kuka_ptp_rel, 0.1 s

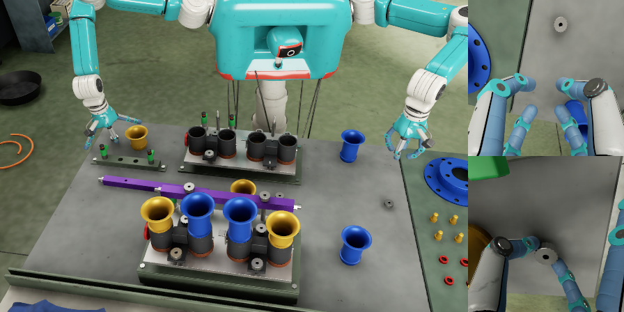R joints 61 106 -102 105 -69 49 -29, 268 -555 16, -8 15 -99, -89 -46 0, 24, tips 0 -19 123, 95 0 110, 0 18 123, -96 0 109. L joints 85 64 -82 93 -82 81 6, 502 297 147, -1 0 -100, 78 -63 -1, 34, tips 0 24 123, 25 0 123, 0 -24 123, -24 0 123. Torso joints 429. Base. Camera 1316 -193 916, -72 3 -69, 3 100 0

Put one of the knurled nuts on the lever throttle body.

R: GRIP(6.2)
R: SET_thumb({thumb_x 0.0, thumb_y 2.7, thumb_z -1.3})
R: SET_index({index_x -3.0, index_y 0.0, index_z 2.5})
R: SET_middle({middle_x 0.0, middle_y -3.0, middle_z -1.8})
R: SET_ring({ring_x 3.0, ring_y 0.0, ring_z 2.4})
L: GRIP(34.4)
